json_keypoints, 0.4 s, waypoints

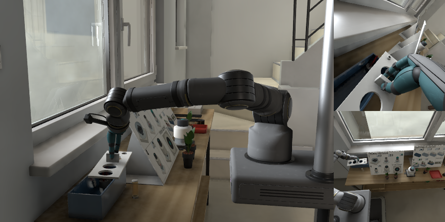R 539 80 155, 18 -1 -98, 8 -100 3, 7, tips 9 29 105, 18 48 106, 3 48 107. Base. Camera 207 1121 487, 15 -97 -18, -99 -15 0
{"arm": {"points": [517.4, 81.3, 273.6, 537.6, 93.2, 155.1, 539.9, 66.7, 155.8], "thumb": [9.2, 28.9, 104.7], "index": [18.2, 48.2, 105.9], "middle": [3.5, 47.9, 107.1]}, "base": [0.0, 0.0, 0.000]}

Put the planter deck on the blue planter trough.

{"arm": {"points": [566.9, 101.0, 276.6, 583.4, 91.5, 157.7, 582.7, 71.8, 160.8], "thumb": [13.2, 38.9, 102.7], "index": [17.9, 45.2, 105.0], "middle": [3.7, 43.2, 105.0]}, "base": [0.2, 0.1, 0.000]}
